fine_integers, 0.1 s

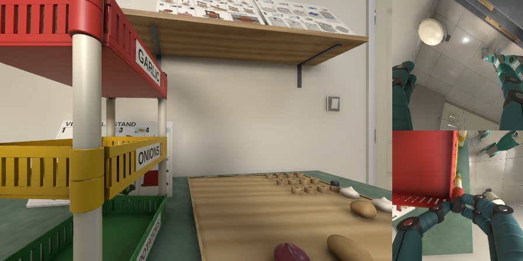R 441 58 1243, 1 0 -100, -86 50 -1, 13, tips 0 -18 145, 12 13 146, -12 11 146. L 234 522 1116, 0 0 -100, 0 -100 0, 126, tips 0 75 145, 12 -74 147, -12 -74 147. Base. Head -36 0. Camera 180 -53 1086, 81 -59 0, -59 -81 0
44129,5839,124340,-15629,27160,-109,1306,0,-1802,14482,1151,1299,14598,-1151,1128,14577,23427,52160,111646,-31415,14,-11,12610,0,7513,14545,1151,-7404,14655,-1151,-7405,14655,0,0,0,-6300,1

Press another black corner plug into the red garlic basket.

44049,5896,123740,-15609,27174,-142,36,0,-1902,14482,1151,1399,14598,-1151,1228,14577,23411,52169,111607,-31415,16,1,12610,0,7514,14545,1152,-7404,14655,-1152,-7405,14655,6,10,1,-6294,1
